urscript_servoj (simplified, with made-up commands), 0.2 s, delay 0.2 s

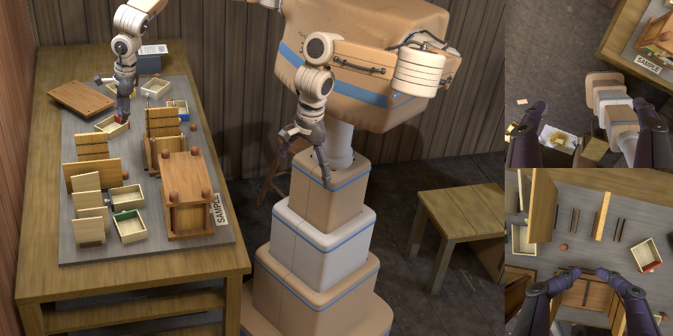R joints 101 44 -123 74 -63 8 -130, 474 -441 186, 12 -5 -99, -33 -94 1, 20, tips 0 -19 146, 0 18 147. L joints 115 26 -100 110 -84 21 -97, 360 195 322, 0 0 -100, 0 -100 0, 126, tips 0 75 146, 0 -74 147. Torso joints 651. Base. Camera 1243 956 1205, -54 -58 -61, -75 66 4
right: servoj([1.7692, 0.7765, -2.1397, 1.2902, -1.1071, 0.1373, -2.2641])
right: rq_move(215)
right: set_thumb([0.000, -0.019, 0.146])
right: set_index([0.000, 0.018, 0.147])
left: servoj([2.0045, 0.4596, -1.7421, 1.9185, -1.4615, 0.3681, -1.6949])
left: rq_move(0)
left: set_thumb([0.000, 0.075, 0.146])
left: set_index([0.000, -0.074, 0.147])
set_torso([0.651])
set_base([0.000, 0.000, 0.0000])

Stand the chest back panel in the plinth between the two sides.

right: servoj([1.6687, 0.5868, -2.1040, 1.1461, -0.9346, -0.0629, -2.1773])
left: servoj([2.0046, 0.4600, -1.7418, 1.9193, -1.4615, 0.3685, -1.6947])
set_base([0.000, 0.000, 0.0004])
